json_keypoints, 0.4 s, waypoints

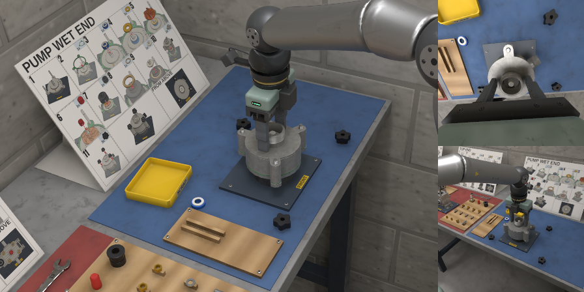R 505 -243 970, 0 0 -100, 0 -100 0, 62. Camera 71 607 1714, 43 -65 -62, -87 -49 -8
{"arm": {"points": [505.6, -243.1, 1090.1, 505.5, -202.0, 970.1, 505.4, -284.3, 970.1]}}

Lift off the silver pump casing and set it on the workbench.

{"arm": {"points": [506.3, -242.6, 1089.5, 506.2, -215.4, 969.5, 506.2, -270.0, 969.5]}}
